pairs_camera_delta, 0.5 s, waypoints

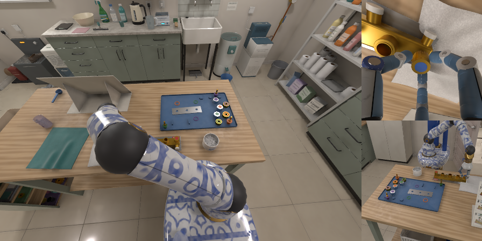R -284 115 712, 0 59 81, -100 -3 2, 32, tips 0 -25 146, 19 11 144, -20 13 145. Base. Head -4 54. Camera 1588, 0 -59 -81

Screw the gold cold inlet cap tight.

position x=+0 y=+2 z=+2 rotation rx=+0.0 ry=-33.0 rz=-45.6 grip=+2 thumb thumb_x=+0 thumb_y=+0 thumb_z=+0 index index_x=+3 index_y=+2 index_z=+1 middle middle_x=-2 middle_y=+0 middle_z=+0 | base forward=+0 left=+0 turn_left=+0.0
